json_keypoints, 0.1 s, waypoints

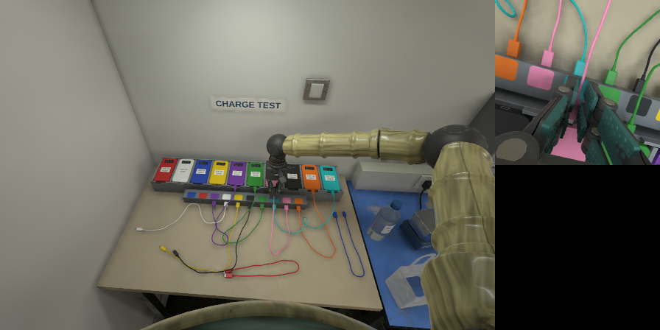R 733 -250 884, -12 3 -99, 27 96 -1, 11. Base. Camera 131 -17 1675, 70 -14 -70, -19 -98 0
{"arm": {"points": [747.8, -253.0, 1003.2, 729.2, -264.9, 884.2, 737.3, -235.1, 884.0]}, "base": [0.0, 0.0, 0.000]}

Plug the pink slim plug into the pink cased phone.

{"arm": {"points": [754.8, -254.7, 1003.6, 738.4, -261.9, 884.5, 743.5, -242.6, 884.3]}, "base": [0.4, 0.0, 0.001]}
